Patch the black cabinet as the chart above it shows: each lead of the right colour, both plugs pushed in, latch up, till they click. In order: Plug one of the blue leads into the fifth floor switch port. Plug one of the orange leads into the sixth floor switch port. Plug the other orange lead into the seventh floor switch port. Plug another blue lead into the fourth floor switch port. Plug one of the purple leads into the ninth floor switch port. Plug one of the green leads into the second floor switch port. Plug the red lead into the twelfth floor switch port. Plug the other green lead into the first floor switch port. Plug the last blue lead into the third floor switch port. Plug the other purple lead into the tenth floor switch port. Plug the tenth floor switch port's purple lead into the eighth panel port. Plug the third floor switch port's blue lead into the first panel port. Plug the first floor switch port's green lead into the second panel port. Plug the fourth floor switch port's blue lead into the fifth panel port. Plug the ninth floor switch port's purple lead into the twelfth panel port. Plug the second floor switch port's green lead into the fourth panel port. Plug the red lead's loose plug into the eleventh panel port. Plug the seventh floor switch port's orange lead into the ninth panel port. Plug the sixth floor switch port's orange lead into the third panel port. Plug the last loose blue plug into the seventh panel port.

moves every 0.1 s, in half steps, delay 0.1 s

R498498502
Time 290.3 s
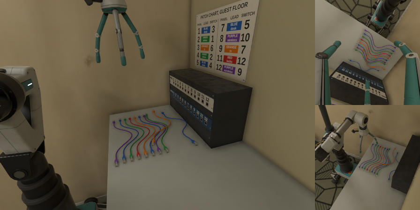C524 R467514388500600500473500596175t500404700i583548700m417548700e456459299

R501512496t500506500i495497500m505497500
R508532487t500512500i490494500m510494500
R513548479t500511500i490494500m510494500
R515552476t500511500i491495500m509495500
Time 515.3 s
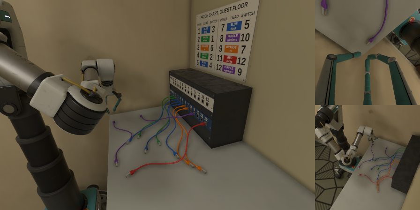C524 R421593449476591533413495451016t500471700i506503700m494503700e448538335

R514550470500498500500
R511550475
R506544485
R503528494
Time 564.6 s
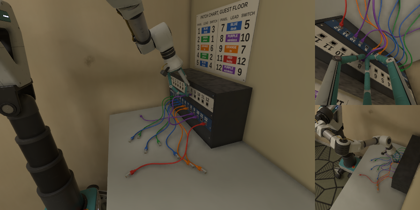C524 R530563423537591517458500591001t500486699i504501700m498500699e472461333

R517496506i466482481m531483482
R512496504t500525490i465482480m532482481
R504496503t500526490i464481479m533482481
R500498502t500527489i463480478m535481479
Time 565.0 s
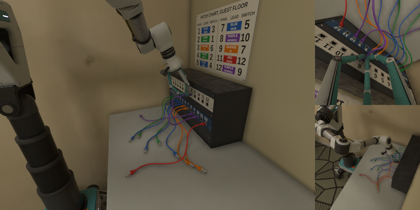C524 R529563423537591517458500591001t500486699i504500700m498500699e472461333

R496498501t500528488i461480477m536480478
R496498499t500529488i460479476m537480477
R496498499t500530487i459479475m538479476
R496498501t500531487i458478474m539479475
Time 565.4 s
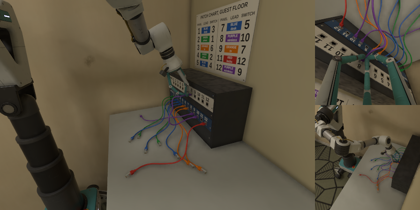C524 R529563423538591517458500591001t500486699i504500700m498500699e472461331

Rt500532486i457477473m541478474
Rt500533485i456477471m542478472
Ri455476470m543477471
Rt500529487i460479475m538480476
Rt500524491i466483481m532483482
Rt500519493i472486486m526487487
Rt500489500i502503499m497503500
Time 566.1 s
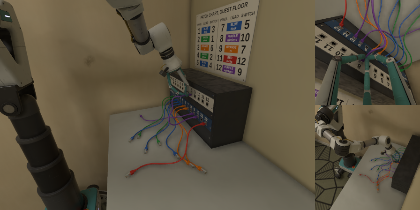C524 R529563423538591518458500591001t500486699i504500700m497500699e472461331

Rt500488499
Rt500489498
R496498499t500490500i500501500
Rt500496501m500501500
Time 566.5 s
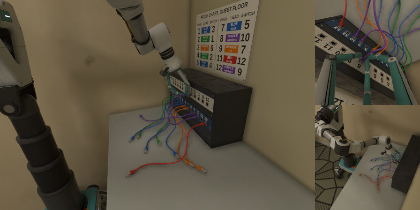C524 R529563423538591518457500590015t500472697i506503699m494503699e472461331

Rt500499502
hold
Rt500501501
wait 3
R484480500
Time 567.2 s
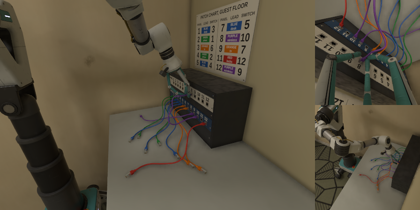C524 R529563423538591518457500590016t500471700i506503700m494503700e472461331

R468462498500502500500
R452450494500510500500e492464483
R441454488500520502500
R441470486499532504500
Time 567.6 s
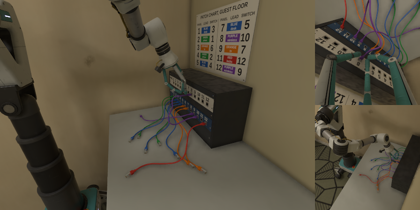C524 R523557422539591516462500592016t500471700i506503700m494503700e471456328

R445488487499540504500
R451502488499546506500
R451506488499546506500
R451506486499548506500
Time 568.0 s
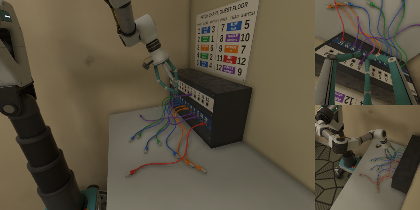C524 R514556419539592506486499599016t500471700i506503700m494503700e471455330

R451508486499548504500e502498518
R453510486501548504500e501498520
R453512486501546504500e502502516
R454516484501546504500
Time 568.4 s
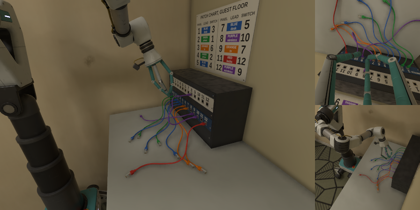C524 R507558416537593498511498599016t500471700i506503700m494503700e471455333

R454518484501546504500
R454520484501548504500
R454520484501548504500
R454522484503546504500
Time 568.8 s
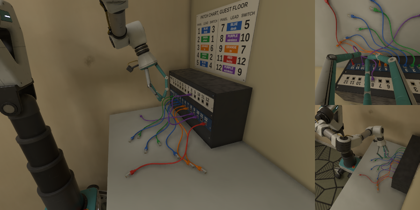C524 R499562411532594488541498591016t500471700i506503700m494503700e472457336

R454526484503546504500
R456528482504546503500e503520508
R456532484504548503500e503520508
R454536482504548503500
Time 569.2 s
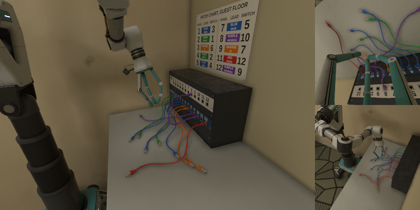C524 R492566408527595483561497579016t500471700i506503700m494503700e473460337

R454538482504546503500
R454540482504546503500
R456542482504546503500
R456542482504546503500
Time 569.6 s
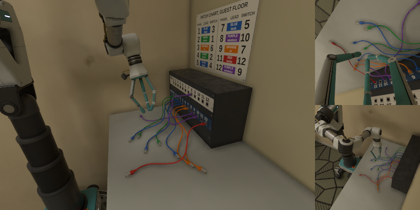C524 R484573405520596478581497559016t500471700i506503700m494503700e473464337

R456542480504546503500e501532490
R454542480504548501500e502530486
R454542480506548501500e500530484
R454542480506548501500
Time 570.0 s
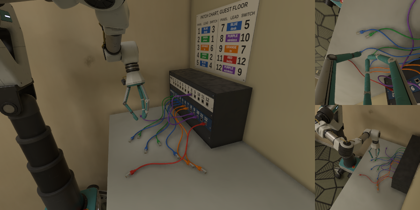C524 R476581401512596476594496534016t500471700i506503700m494503700e473470336

R454542480504546499500
R454542480504546499500
R456540480504544499500
R462534483504538501500
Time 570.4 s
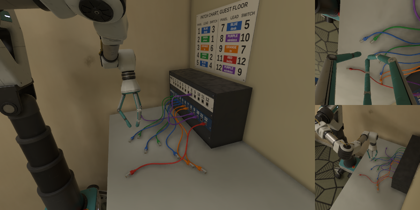C524 R469588397506597476600495507016t500471700i506503700m494503700e473476334

R470526486504530501500
R481514493502518498500
hold
hold
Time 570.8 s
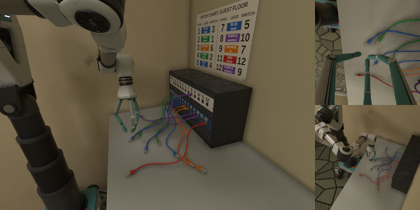C524 R464593395503597478599495490016t500471700i506503700m494503700e473481330

hold
R498498502
hold
R499506508500502500500
R497518520500506500500
R498534530500510500500
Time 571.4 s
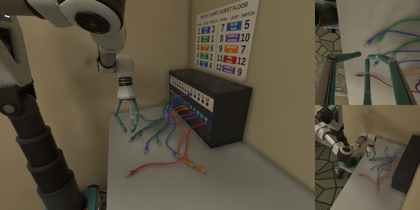C524 R464594396502597478599495489016t500471700i506503700m494503700e473482331

R499546538502510500500
R498552534502510500500e498536534
R499548524
R498536514
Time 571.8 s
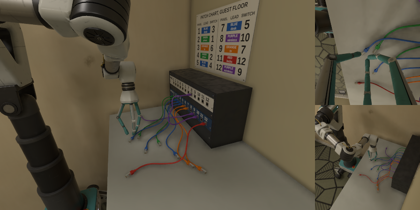C524 R464603401501598478598496483016t500471700i506503700m494503700e472488337

hold
hold
hold
hold
R496506499502500498500
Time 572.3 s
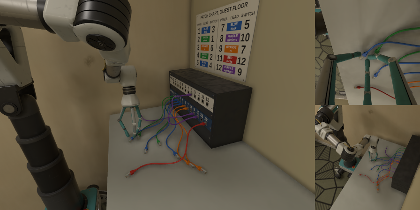C524 R464605402501598478598495483016t500471700i506503700m494503700e472490338

R496512499504500499500
R496518497506500497500
R498516500506500497500
hold
